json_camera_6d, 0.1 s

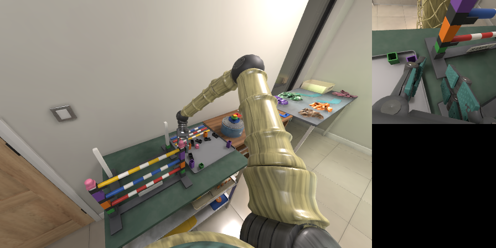R -20 176 829, 2 99 -13, -100 2 -3, 42. Base. Camera 744, 0 -82 -57
{"arm": {"position": [-0.020, 0.176, 0.829], "rotation": [0.031, -0.126, -0.991, -0.999, 0.017, -0.034], "gripper": 0.042}, "base": [0.000, 0.000, 0.000]}

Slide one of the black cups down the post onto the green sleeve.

{"arm": {"position": [0.015, 0.179, 0.867], "rotation": [0.130, -0.160, -0.978, -0.984, 0.103, -0.148], "gripper": 0.042}, "base": [0.000, 0.000, 0.000]}
